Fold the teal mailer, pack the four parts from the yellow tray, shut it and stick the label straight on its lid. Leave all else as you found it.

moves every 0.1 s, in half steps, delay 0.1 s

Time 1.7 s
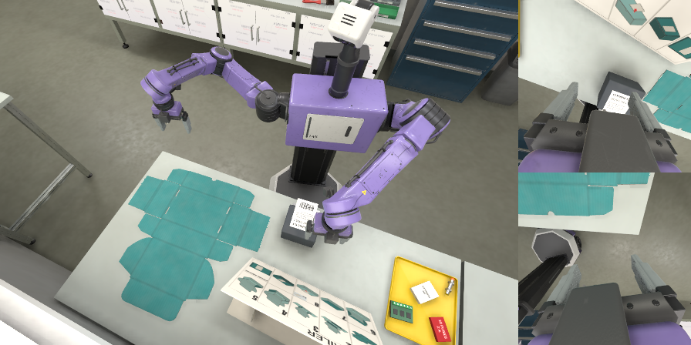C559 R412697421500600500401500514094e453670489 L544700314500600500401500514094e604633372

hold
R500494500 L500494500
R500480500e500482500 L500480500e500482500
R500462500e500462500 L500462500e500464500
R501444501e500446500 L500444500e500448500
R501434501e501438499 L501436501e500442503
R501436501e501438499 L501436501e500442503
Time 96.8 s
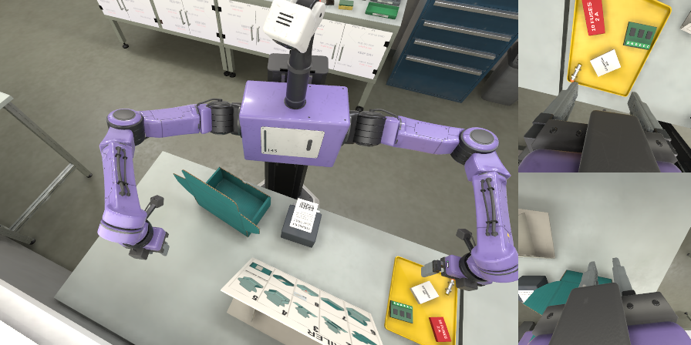C559 R425682300498600500401498512030e399643378 L629710287500600500405500530094e651659369

L499500504
hold
hold
L500504497500508500480
L500510494500518500500
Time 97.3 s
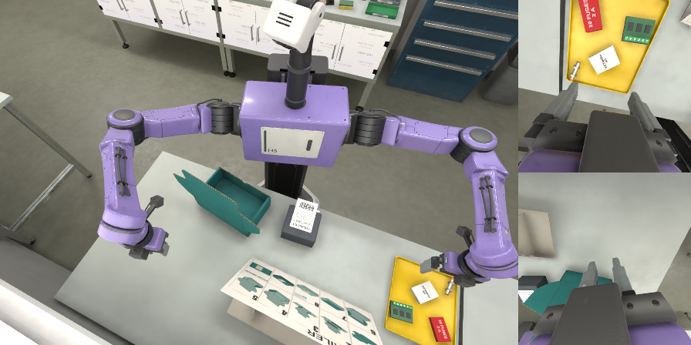C559 R425682300498600500401498512030e399643378 L629710288500600500406500533092e652659369

L499520489500532500500
L498526485500542500500
L496530483500548500500
L495532482500550500500
L496530480500550500500
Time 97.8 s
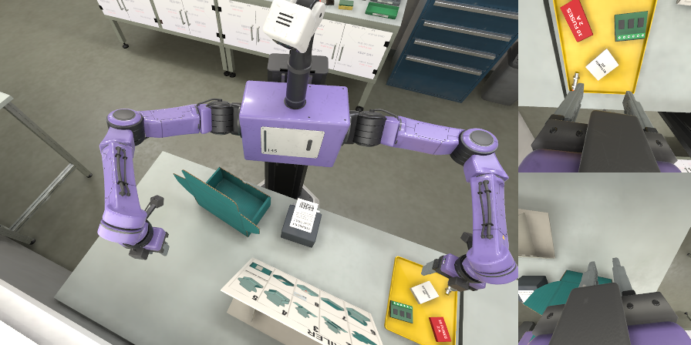C559 R425682300498600500401498512030e399643378 L629715285500600500418500557074e650658367

L497530482500550500500
L497530482500550500500
L496532483500550500500
L496532480500550500500
L497532482499548499500
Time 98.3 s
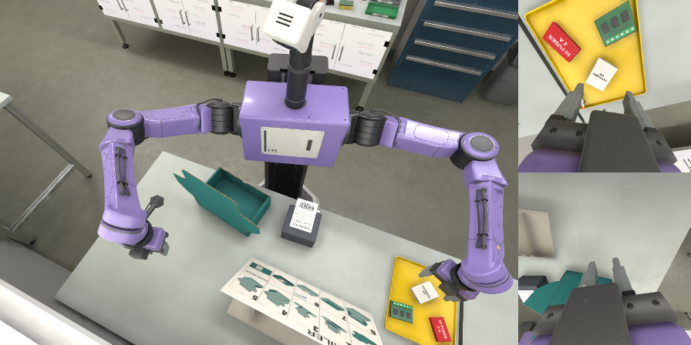C559 R425682300498600500401498512030e399643378 L628722282500600501443499582074e648657362

L496528483499544499500e493510483
L496524486500538500500
L498518490500530500500
L499512492499522501500
hold
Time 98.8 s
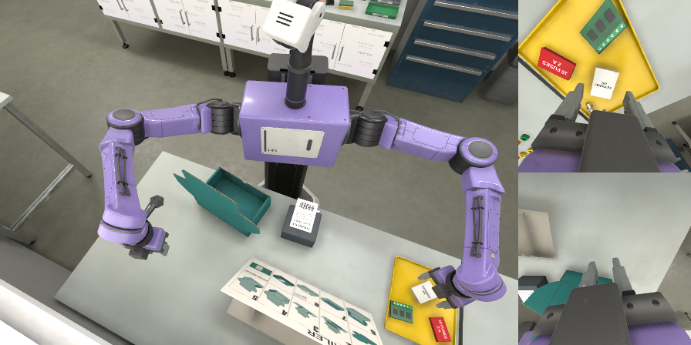C559 R425682300498600500401498512030e399643378 L627726279500600501465499594074e647658359

hold
L500502500500502500500
hold
hold
hold
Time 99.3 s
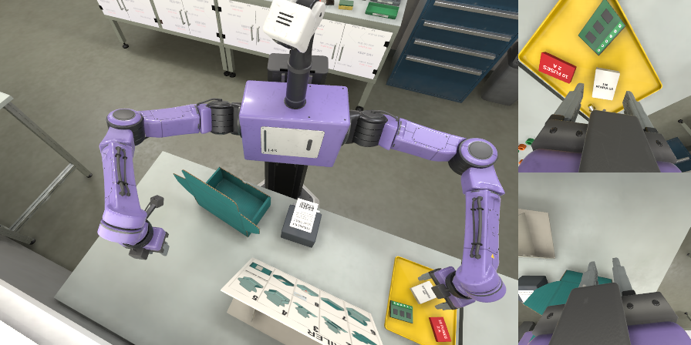C559 R425682300498600500401498512030e399643378 L627727278500600500468500595074e647659359

L501518501
L501534501
L501550501
L501552499
L500546500
L500536500
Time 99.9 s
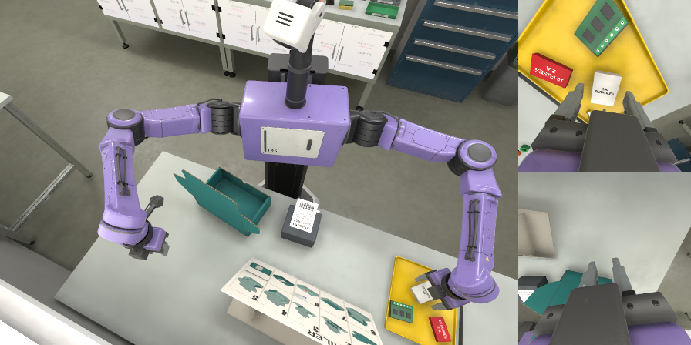C559 R425682300498600500401498512030e399643378 L628734278500600500468500595074e646660358

L500522500
L501512501
hold
hold
hold
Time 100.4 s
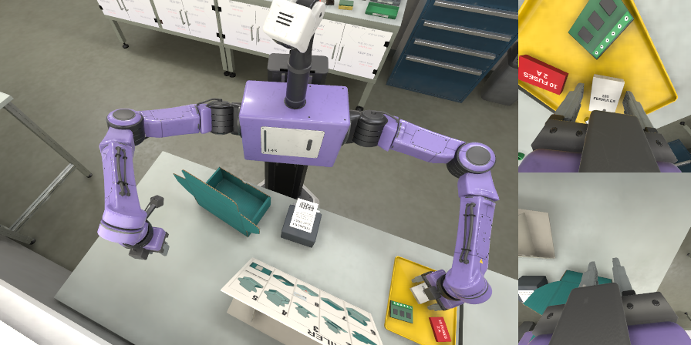C559 R425682300498600500401498512030e399643378 L628738279500600500468500595074e646661357

L500498500500500500492
hold
L500500500500500500492
L500500500
L500500500500500500492
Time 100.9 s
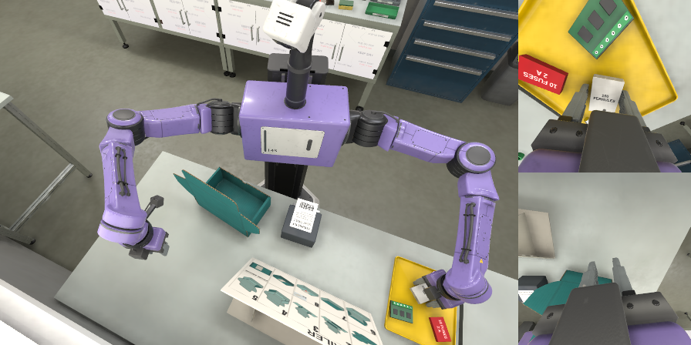C559 R425682300498600500401498512030e399643378 L628738279500600500468500595058e646661357

hold
L500500500500500500492
hold
L500498500
L500488500
L500474500500500500492
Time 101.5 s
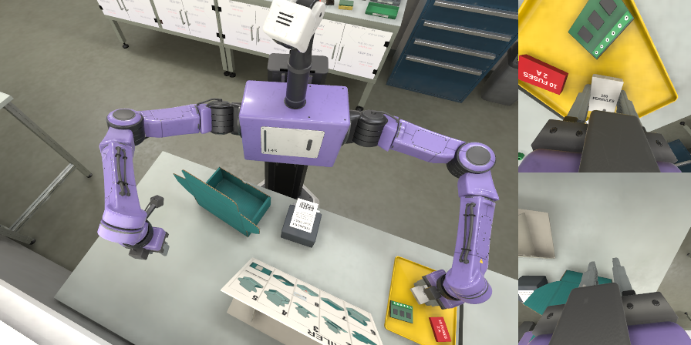C559 R425682300498600500401498512030e399643378 L628738279500600500468500595049e646661357

L500454500
L499436501
L497426500
L499422499
L502424486
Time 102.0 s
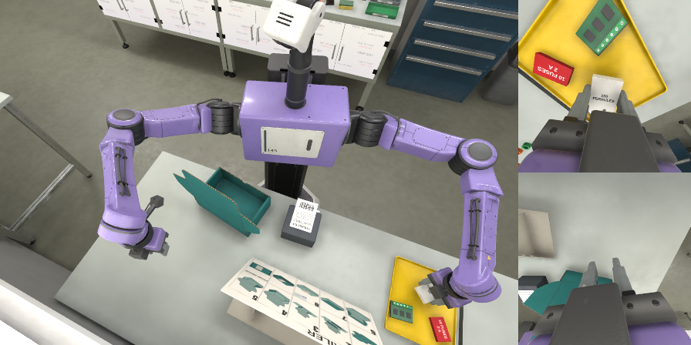C559 R425682300498600500401498512030e399643378 L628727279500600500468500595049e647658359

L505426473
L505434464
L504444466
L503456473
L503468481
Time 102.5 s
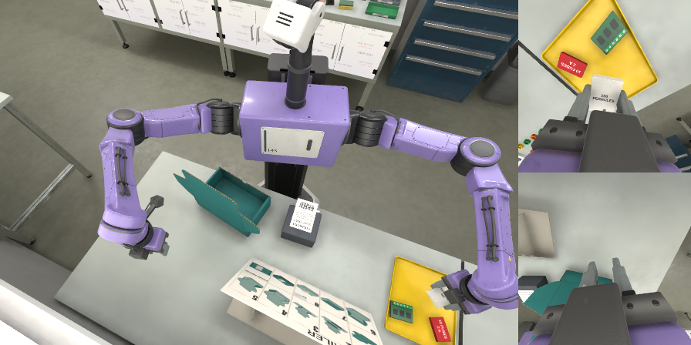C559 R425682300498600500401498512030e399643378 L628714273500600500468499595049e644653355

L502480489499500499500e494500489
L501490493
hold
hold
hold
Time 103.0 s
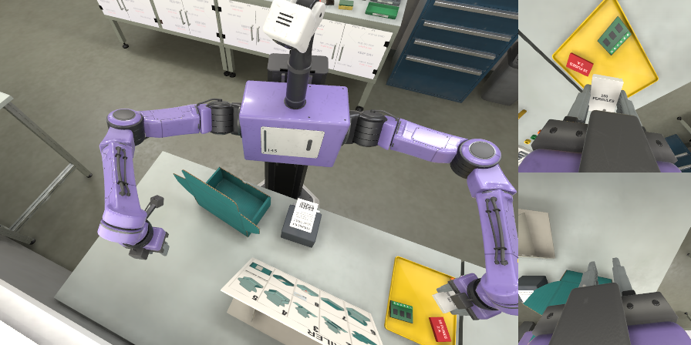C559 R425682300498600500401498512030e399643378 L629711271500600500468500595049e643653354

hold
B498500497
B491500487
B482500474
R496498507 B473501460
R496496510 L496492507 B465502448
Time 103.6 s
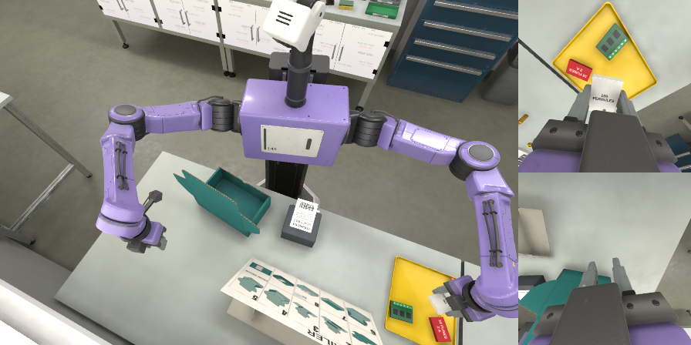C559 R420682310498600501402498517030e398643394 L622711270500600500473500596049e639653353

L496494504 B458502439
R499498504 L496498502 B453503434
R502498504 L500500500 B450503428
B449503425
B449503426
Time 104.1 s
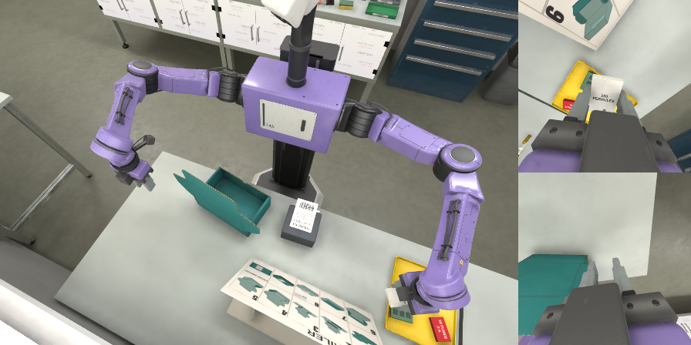C559 R403682357499600501408498539030e399643439 L591711274500600500495500600049e628653350

B451503429
B455503435
B461502444
B468502455
B477501467
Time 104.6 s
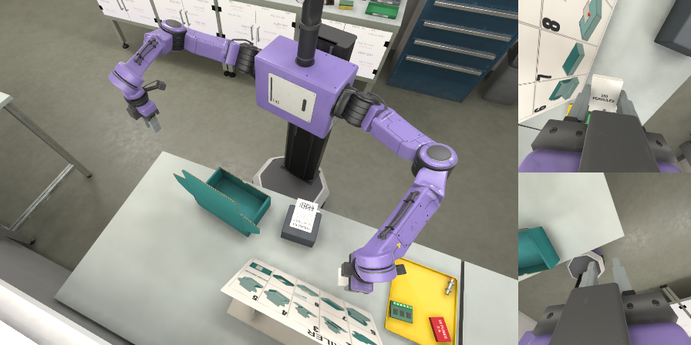C559 R398681415499600500420499561030e415643495 L559710287500600499521500598049e613653350

R498502493 L501502496 B486501481
R499502492 L501504496
L504504496
hold
hold
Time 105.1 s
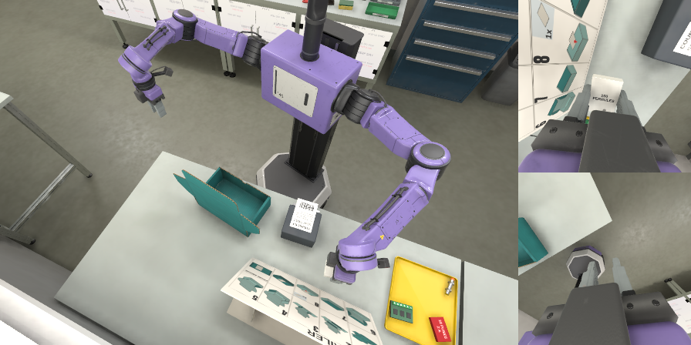C559 R399682428499600501424498565030e421643508 L552711291500600500527500596049e610653352

hold
hold
hold
R500500497
hold
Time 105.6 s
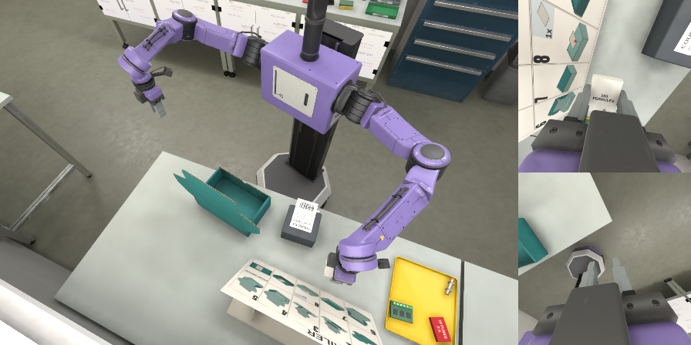C559 R399682429499600501425498566030e421643508 L552711291500600500527500596049e610653351

hold
hold
L481494518500492500500
L461488538500484500500
L437480562500476500500
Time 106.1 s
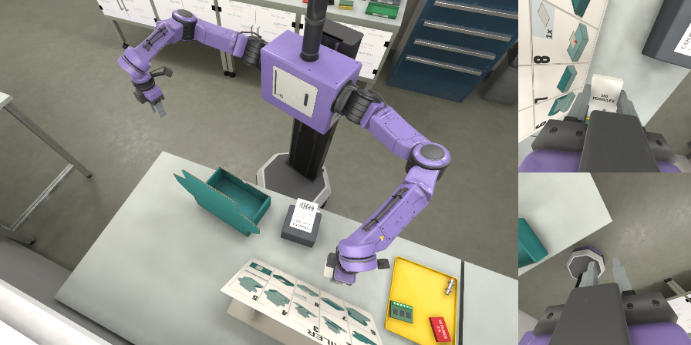C559 R399682429499600501425498566030e421643508 L552711291500600500526500597049e610653351

L421474580500470500500
L411470592500466500500
L407470596501464501500e469468496
L405470598503462500500e463466497
L404470596501462501500e454462497
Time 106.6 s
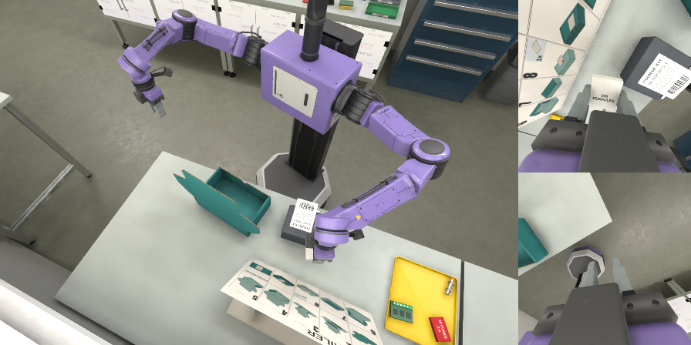C559 R399682429499600501425498566030e421643508 L534705308500600499503501600049e606647351

L404470596501462501500e448458499
L404470596501462501500e441454501
L404470596501462501500e435452504
L404468596501462501500e428450509
L404470596500462500500e424450513
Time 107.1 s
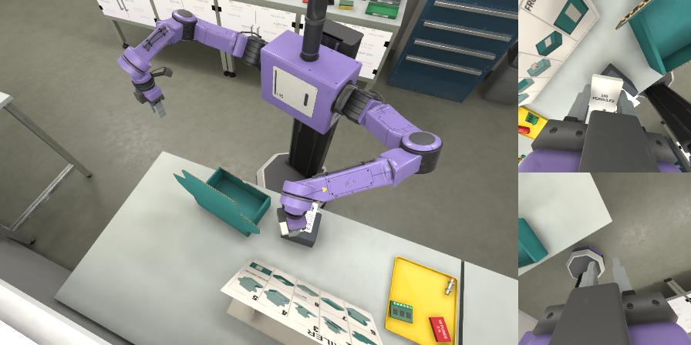C559 R399681429499600501425498566030e421643508 L517700325500600500479500598049e597639351

L404470596500462500500e420450518
L404472596500462500500e415452524
L402476595501462501500e411456528
L397492586501462501500e401466530
L391512577501462501500e393478531
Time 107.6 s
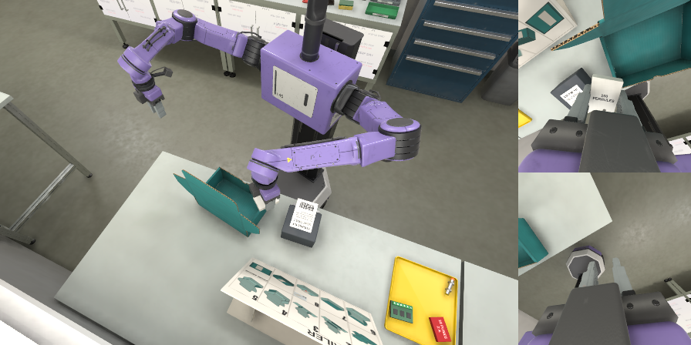C559 R399682429499600501425498566030e421643508 L495694347501600500452501587049e576628356

L388534566501462501500e386494530
L384550558500462503500e381510531
L384558552500462503500e383522535
L385562548500462503500e382532540
L389566546499464501500e389540543
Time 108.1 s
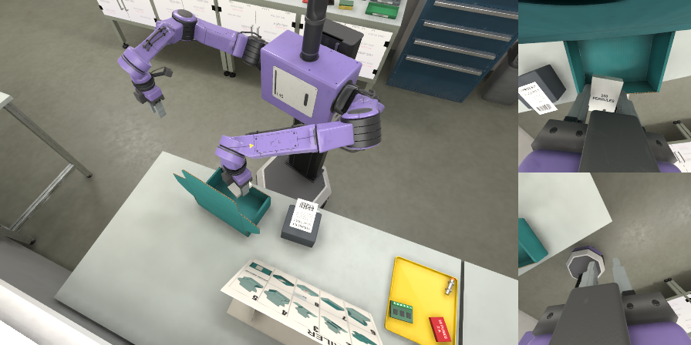C559 R399682429499600501425498566030e421643508 L472701359501600500430500571049e552629363

L398576543499466501500e395550543
L421596534499474501500e418558532
L449614521500484503500e440562516
L474616509500492503500e462560504
L490608499e476554497
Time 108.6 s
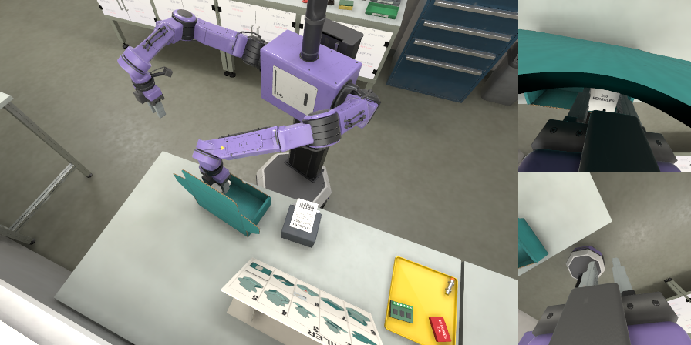C559 R399682429499600501425498566030e421643508 L456719367501600500417501556049e535640369

L499590499e484544497
L501574499499500501500e488538495
L501554499
L501540499
L501526499
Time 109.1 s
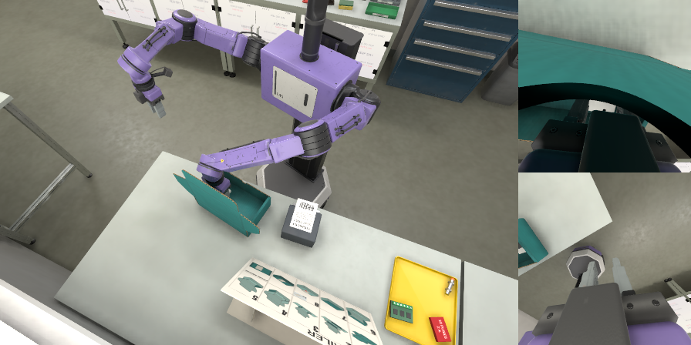C559 R399682429499600501425498566030e421643508 L455735367500600500417500556049e532648369

L501518499
hold
hold
L500500500
hold
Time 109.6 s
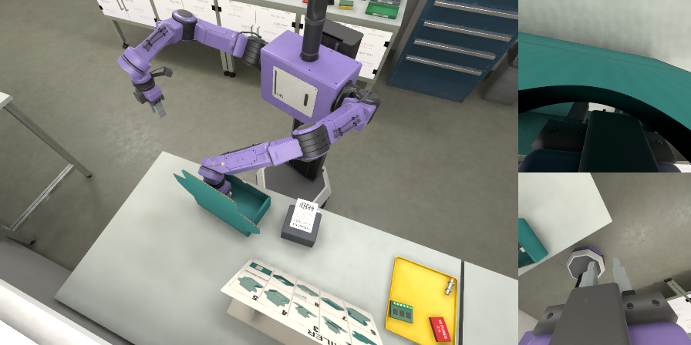C559 R399682429499600501425498566030e421643508 L455738367500600500417500556049e532649369

hold
L500500500500500500514
L500500500500500500509
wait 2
L500486500
L500462500
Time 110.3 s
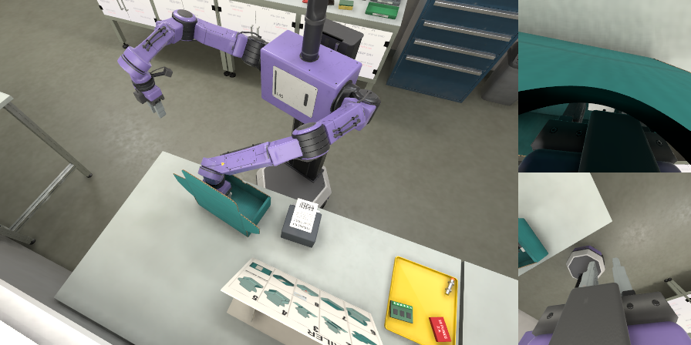C559 R399682429499600501425498566030e421643508 L455738367500600500417500556058e532649369

L500428500
L501396501
L508376497e531438501
L523368489e542434495
L549384474e561436482
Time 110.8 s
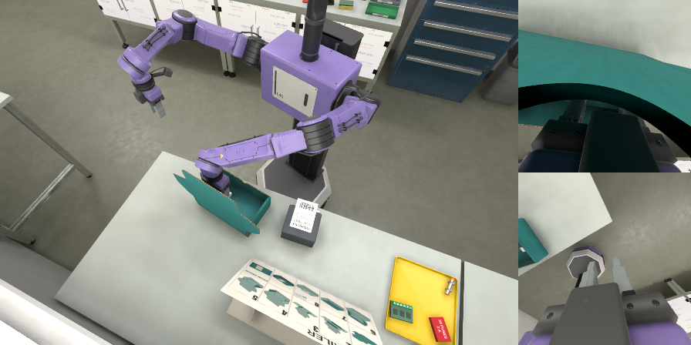C559 R399682429499600501425498566030e421643508 L455721366500600500417500556058e536638369

L580410458e586440469
L604434446e602448460
L617450438e615456458
L622456435e620464462
L625460434e620474467
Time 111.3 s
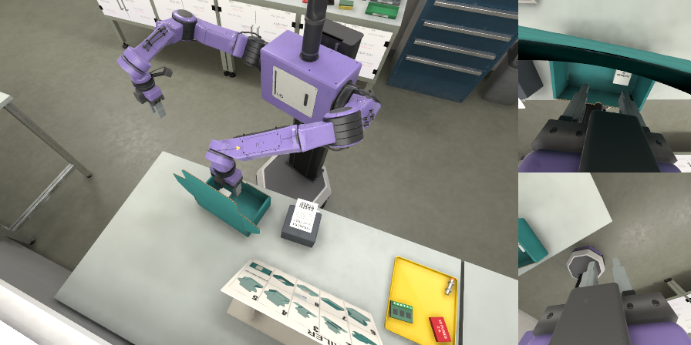C559 R399682429499600501425499566030e421643508 L472704357499600500417500556058e556628362

L626462436e622482474
L626462436e622488480
L625462434e621496484
L625462434e618502490
L623470430e613512493
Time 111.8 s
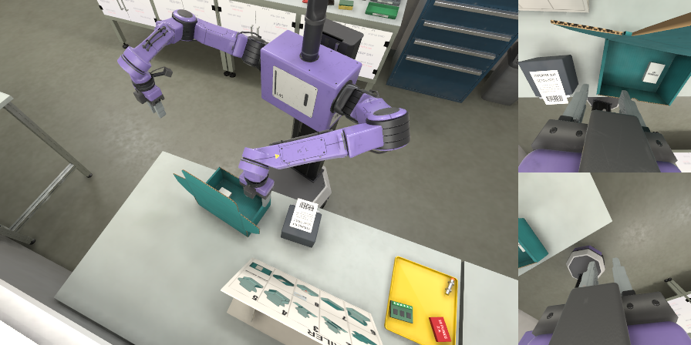C559 R399681429499600501425499566030e421643508 L497696344499600500417499556058e581625358

L620482425e606522495
L615500415e594534493
L609520407e580542491
L602534400e567548490
L599544398e556550491
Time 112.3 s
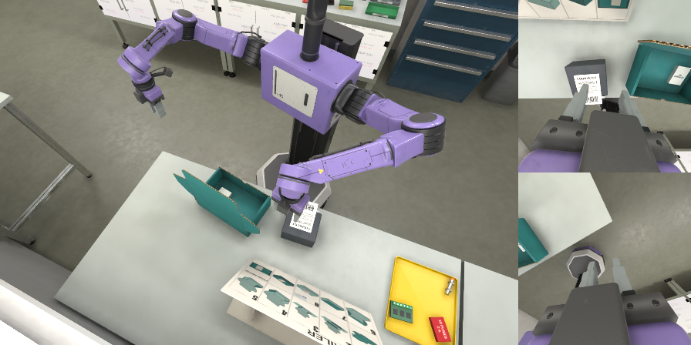C559 R399681429499600501425499566030e421643508 L520695328499600500417499556058e600632356

L596546398e548550491
L596546398e542548492
L596546398e535544494
L594546397e527540494
L590542401e519538493
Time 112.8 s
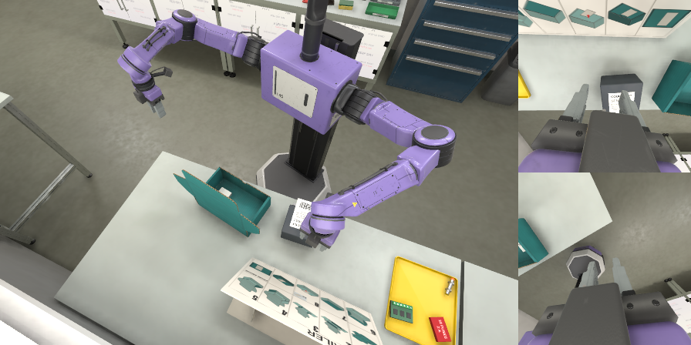C559 R399681429499600501425498566030e421643508 L539703307500600500417499556058e609641354

L580536413
L565530429
L549524447
L533516465
hold
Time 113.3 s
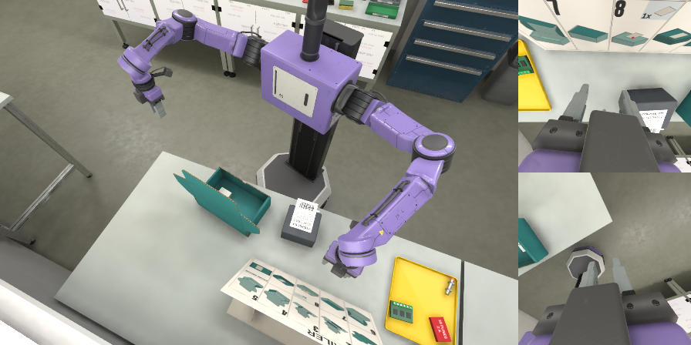C559 R399681429499600501425498566030e421643508 L552710293500600501417499556058e610645353

hold
L503500497
hold
hold
B500500501
B505500507
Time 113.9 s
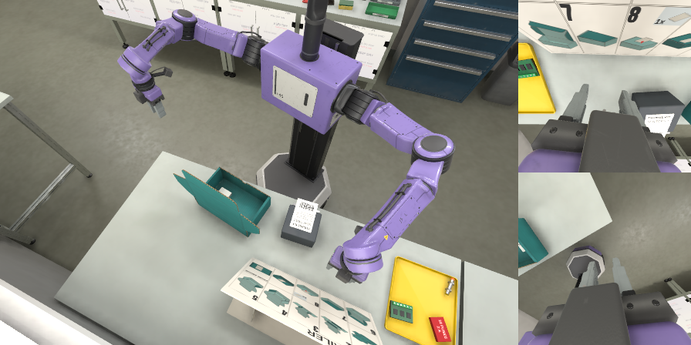C559 R399682429499600501425498566030e421643508 L555711291500600500417500556058e610646353

B514500519
B524501531
R499502489 L501506493 B533501539
B541501547
L501502499 B547501556
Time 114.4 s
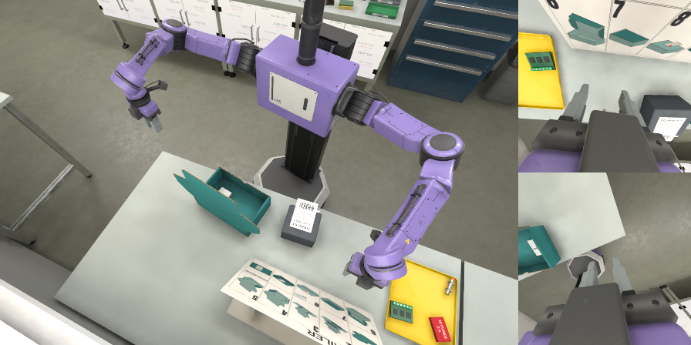C559 R399681406498600500418499557030e412643486 L569710285500600500411500547058e617646353

B550502565
R503500497 B552502570
B553503571
L504502498 B551502570
B547502565
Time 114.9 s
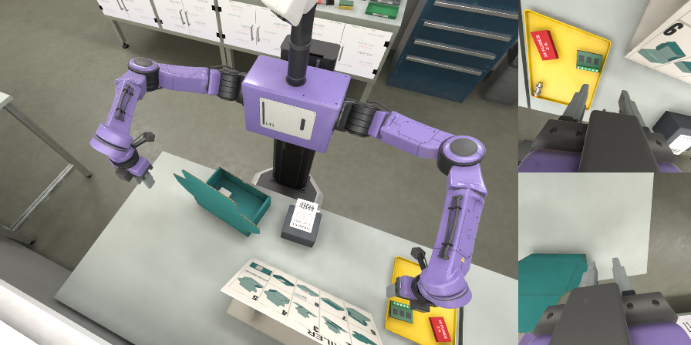C559 R407682341499600500405498532030e397643416 L604711272500600500402500520058e632646352

B542502558
B535501549
L500498503 B526500536
R498498506 L497496503 B516500523
hold
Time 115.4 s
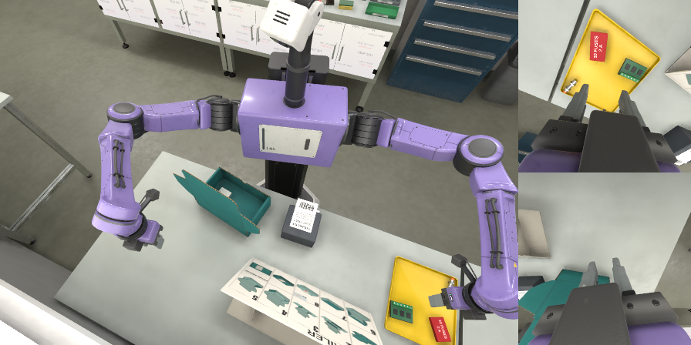C559 R422682301498600501401498515030e398643379 L628711269500600500400500502058e640646353

R495498509 L495494503
hold
hold
hold
hold
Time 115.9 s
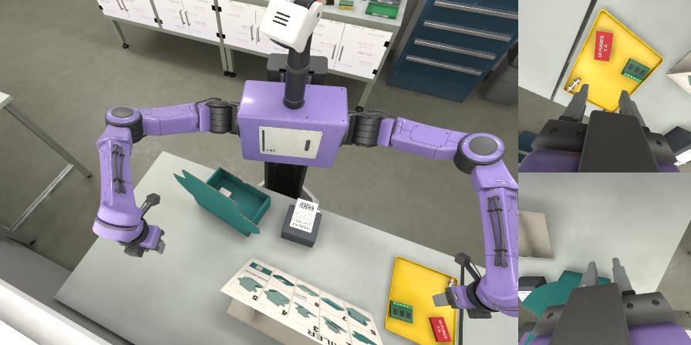C559 R422682301498600500401498514030e398643379 L628710270500600500400500502058e640646353

hold
hold
hold
hold
hold
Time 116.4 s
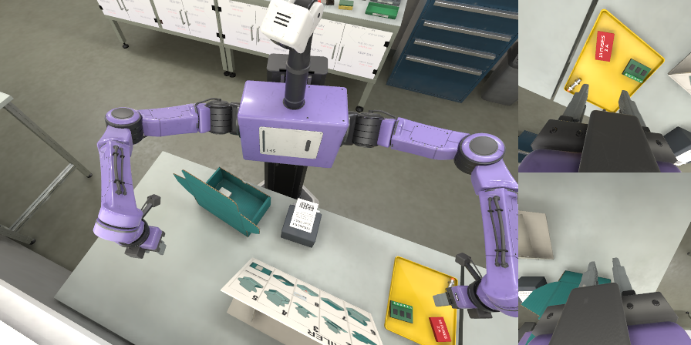C559 R423682301498600500401498514030e398643379 L628710270500600500400500501058e640646353

L496502499500508500514
L493504499500518500500
L486508498500530500500
L483512495500538500500
L480514496500544500500
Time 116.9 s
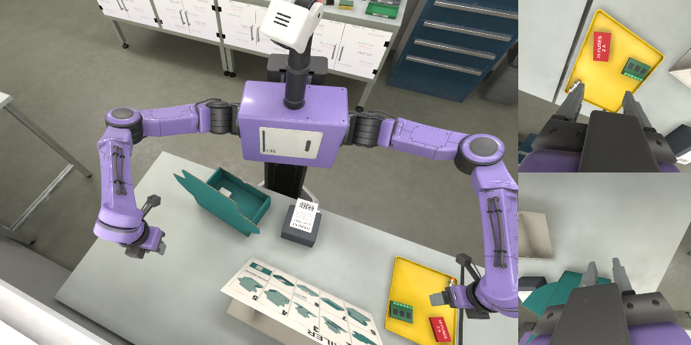C559 R423682301498600500401498514030e398643379 L627711270500600500401500512072e640646352

L480514496500546500500
L480516496500548500500
L480514496500548500500
L480514496500548500500
L480516496500548500500
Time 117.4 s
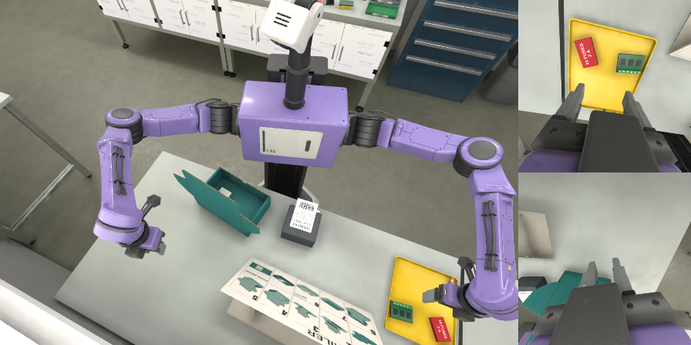C559 R423682301498600500401498514030e398643379 L623714269500600500410500543072e639647350

L478514494500548500500
L478514494500548500500e497512492
L478514494500548500500
L480516496499548501500
L480516496499548501500
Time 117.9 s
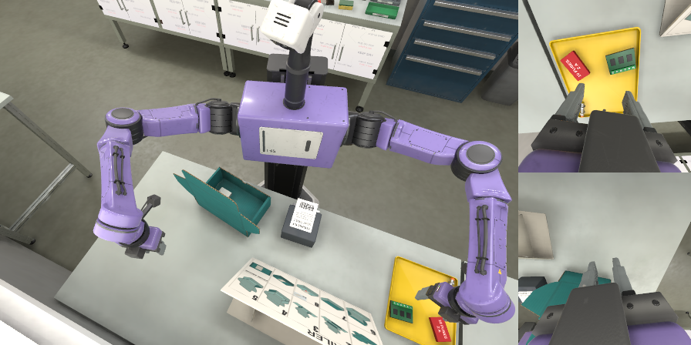C559 R423682301498600500401498514030e398643379 L619717268500600500429500571072e638649348

L480514496500548500500
L480514496500548500500
L478514494500548500500
L477516496500548500500
L477514496500548500500
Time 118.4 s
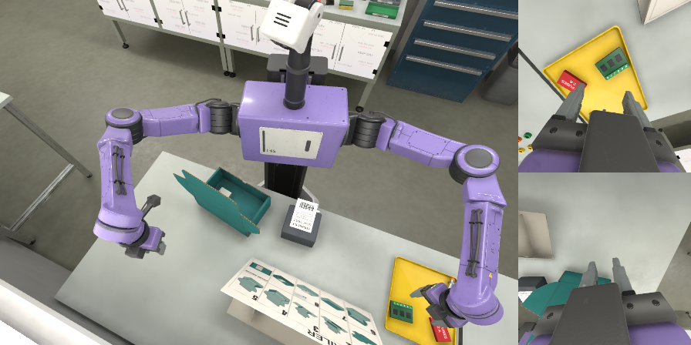C559 R423682301498600500401498514030e398643379 L615721267500600500457500590072e636650346

L479514497500548500500
L480514496500548500500e497516492
L480514496499548501500e497514492
L480516496500548500500e495514490
L480514496500548500500
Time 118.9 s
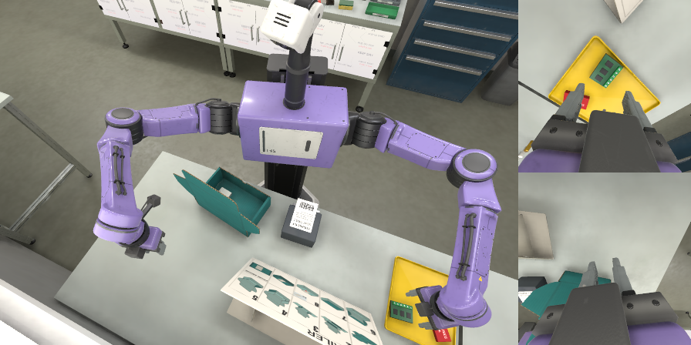C559 R423682301498600500401498514030e398643379 L610723266500600500490500599072e635652344

L480514496500546500500
L483514495500542500500
L484512497499536501500
L487508497499528501500
L490506496499520501500
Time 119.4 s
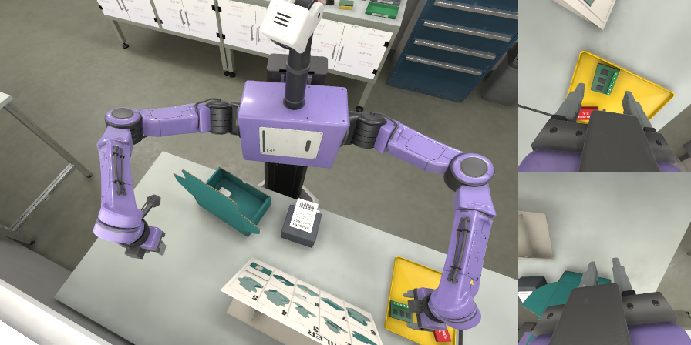C559 R423682301498600500401498514030e398643379 L607726265500600500519500598072e634654342

L493504499500512500500
hold
hold
hold
L501516501
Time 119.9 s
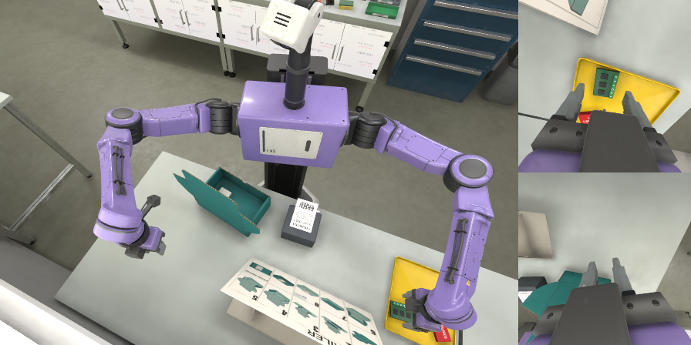C559 R423682301498600500401498514030e398643379 L606727265500600500526500596072e634654342

L501534501
L501550501
L500554500
L501546499
L500536500
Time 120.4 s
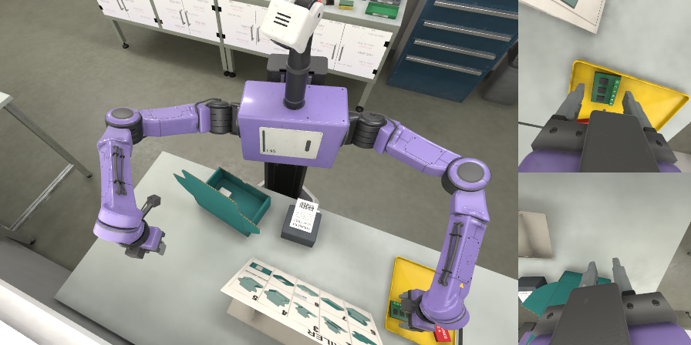C559 R423682301498600500401498514030e398643379 L606735265500600501526500596072e633656340

L500522500
hold
hold
hold
L501500501500502500492
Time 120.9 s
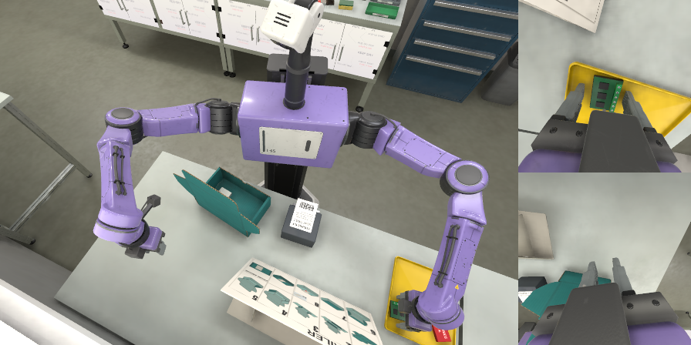C559 R423682301498600500401498514030e398643379 L606738265500600500526500596072e632657340

hold
L500500500500500500492
hold
L500500500500500500492
hold
